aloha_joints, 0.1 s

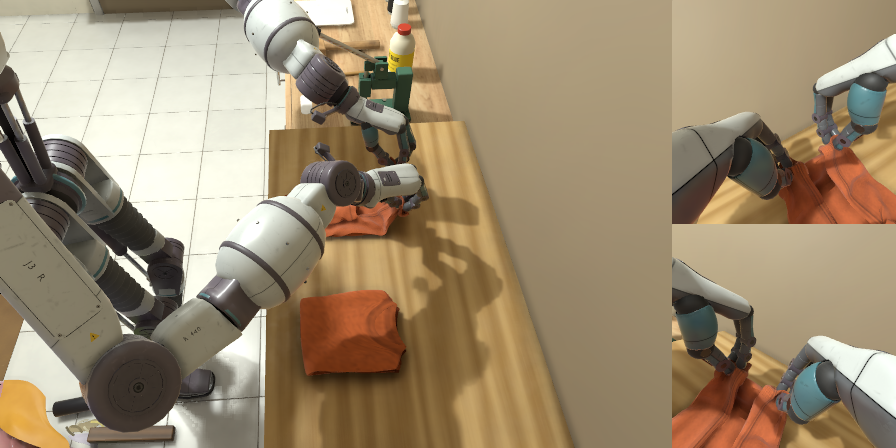R joints 38 37 -54 105 12 -49 57, 685 -50 93, 24 25 -94, 95 15 29, 0, tips 22 50 151, 28 69 154, 5 65 153. L joints 55 44 -77 106 9 -45 78, 682 63 94, 25 -25 -93, -95 14 -29, 0, tips 24 -51 151, 31 -70 154, 6 -68 153. Torso joints 568. Base. Camera 495 -731 922, 4 60 -80, 100 -7 0
[0.955, 0.770, -1.342, 1.843, 0.153, -0.784, 1.362, 0.00, 0.024, -0.051, 0.151, 0.031, -0.070, 0.154, 0.006, -0.068, 0.153, 0.668, 0.638, -0.946, 1.832, 0.211, -0.858, 0.998, 0.00, 0.022, 0.050, 0.151, 0.028, 0.069, 0.154, 0.005, 0.065, 0.153, 0.568, 0.000, 0.000, 0.000]

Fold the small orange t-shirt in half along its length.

[0.894, 0.798, -1.310, 1.927, 0.018, -0.814, 1.412, 0.00, 0.025, -0.075, 0.141, 0.029, -0.051, 0.146, 0.007, -0.062, 0.150, 0.615, 0.665, -0.929, 1.915, 0.112, -0.848, 1.039, 0.00, 0.025, 0.075, 0.141, 0.029, 0.050, 0.146, 0.006, 0.058, 0.150, 0.568, 0.000, 0.000, 0.000]
